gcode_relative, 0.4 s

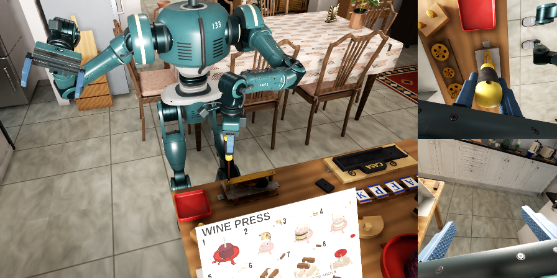R 402 -468 474, 90 -17 -41, 3 -90 43, 110. L 490 -7 243, 0 0 -100, -94 35 0, 33. Base. Camera 1154 -261 816, -76 21 -61, 28 96 -1

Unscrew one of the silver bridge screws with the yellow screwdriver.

T2 G91 G1 X0.0 Y-0.4 Z9.9 A0.2 B-0.1 C-24.7 S0.0
